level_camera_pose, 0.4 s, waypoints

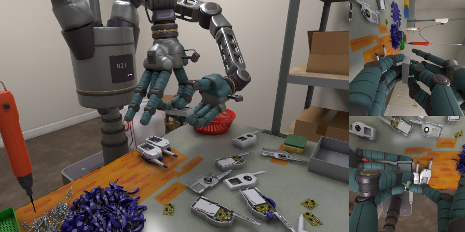R -15 250 752, 6 100 -1, -62 3 -78, 11, tips 0 -21 207, 37 164 207, 0 18 209, -37 161 209. L 25 253 735, -72 15 -67, -11 -99 -10, 2, tips 0 20 231, 37 -18 234, 0 -11 234, -37 -22 235. Camera 415, -1 35 94, 100 2 0
R496562438506600499438503422011t500500500i500500500m500500500r500500500 L506563434428515433489401490002t500500500i500500500m500500500r500500500

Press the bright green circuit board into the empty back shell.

R496563438506600499437503422015t500498503i500499500m500502502r500504496 L506563434428515433488401490000t500478489i500514495m500512494r500518493
